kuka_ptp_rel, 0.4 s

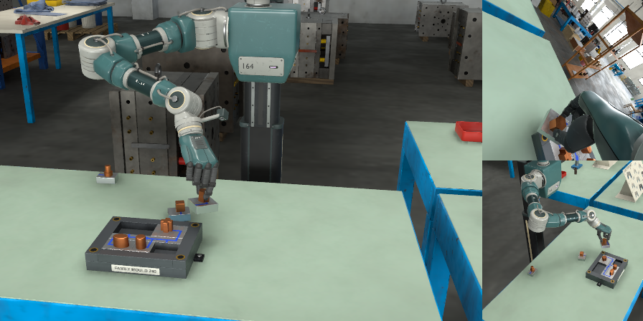R joints 80 47 -99 110 48 -47 38, 544 -60 132, 10 -7 -99, 77 64 4, 9, tips 16 31 124, 15 64 125, 7 45 63, -10 42 56, -22 42 51. Torso joints 745. Base. Camera 1720 230 698, -92 -15 -37, -17 99 1

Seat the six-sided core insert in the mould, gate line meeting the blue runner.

PTP_REL {A1 4.49, A2 6.64, A3 -5.11, A4 -8.94, A5 35.69, A6 12.24, A7 -50.50}
GRIP(0.0)
